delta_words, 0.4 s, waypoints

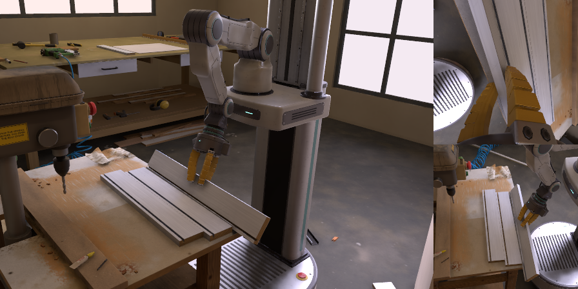R -38 545 1101, -25 87 -43, -68 -48 -56, 26. Camera 599, 1 36 93, 100 -3 0

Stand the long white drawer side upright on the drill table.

R left 13 up 6 near 9 tipaway 13 cw 2 tipright 9 close 8
